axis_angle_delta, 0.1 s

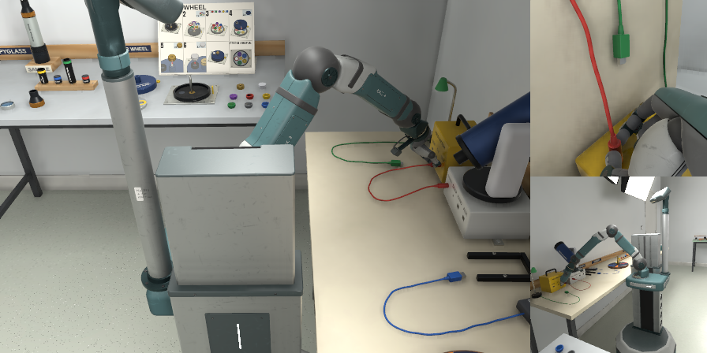R 380 -546 41, -27 -67 -69, 92 3 -39, 3, tips 18 33 108, 18 56 109, 6 46 63. Base. Camera -811 -99 843, 82 4 -57, 2 -100 -3

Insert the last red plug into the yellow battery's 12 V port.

position: 0.0 -0.2 0.0; rotation: -0.59 0.77 -0.24 0.2; gripper: 0.0; thumb: 0.1 1.9 -1.2; index: 0.5 -2.0 -1.5; middle: 0.0 0.0 0.0
base: 0.0 0.0 0.0
